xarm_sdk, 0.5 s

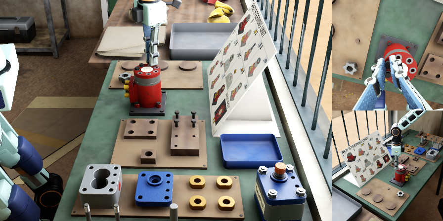R 506 80 970, -1 0 -100, 29 -96 0, 12. Base. Camera 314 -1095 1527, 16 83 -53, 98 -21 -2
arm.set_servo_cartesian([506.0, 80.0, 970.2, -179.7, 0.3, 17.0])
arm.set_gripper_position(72)
base.move(0.0, 0.0, 0.0)

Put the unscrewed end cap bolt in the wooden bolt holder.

arm.set_servo_cartesian([506.1, 80.0, 983.4, -179.8, 0.2, 18.2])
arm.set_gripper_position(42)
base.move(-0.1, 0.1, 0.0)
